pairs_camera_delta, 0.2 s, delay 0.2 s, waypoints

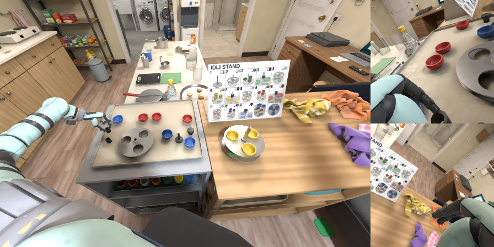R 478 -70 112, 2 67 74, 37 -70 61, 81, tips 13 -10 103, 18 89 104, 3 89 105. L -397 22 694, 29 78 56, -62 59 -51, 9, tips 13 -23 104, 14 -52 105, 5 -37 59. Base. Head 22 45. Camera 577, -2 -67 -74

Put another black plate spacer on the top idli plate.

R: position x=+1 y=+1 z=-1 rotation rx=+0.0 ry=-0.1 rz=+0.0 | L: position x=+92 y=-11 z=-33 rotation rx=-0.5 ry=+0.5 rz=+0.0 grip=-9 thumb thumb_x=+1 thumb_y=-11 thumb_z=-3 index index_x=+1 index_y=+10 index_z=-3 middle middle_x=+0 middle_y=+0 middle_z=-3 | base forward=+0 left=+0 turn_left=+0.0 | head pan=-0.7 tilt=-0.4
